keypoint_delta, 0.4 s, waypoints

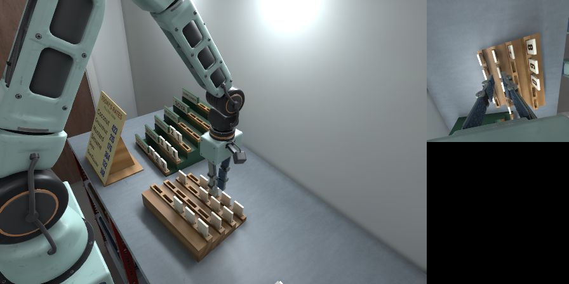R 36 532 523, 0 100 1, -71 0 -70, 22. Base. Camera 1511, 3 58 81, 100 -5 0

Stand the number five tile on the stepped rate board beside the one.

R496556498501499499501499499 B500500500
